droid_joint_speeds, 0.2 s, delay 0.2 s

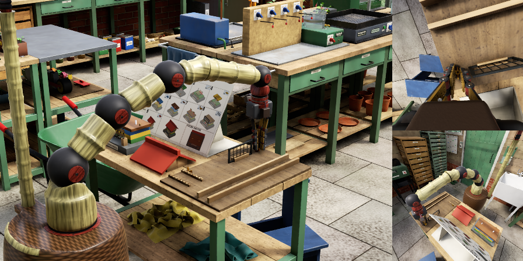R joints 5 48 11 46 0 75 95, 824 -63 41, 0 0 -100, -99 16 0, 12. Torso joints 53. Base. Camera -760 -1544 952, 60 71 -37, 76 -65 -1

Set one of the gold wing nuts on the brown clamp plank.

[0.00, 0.00, 0.00, 0.00, 0.00, 0.00, 0.00, 1.00, 0.000, 0.000, 0.000, 0.00]
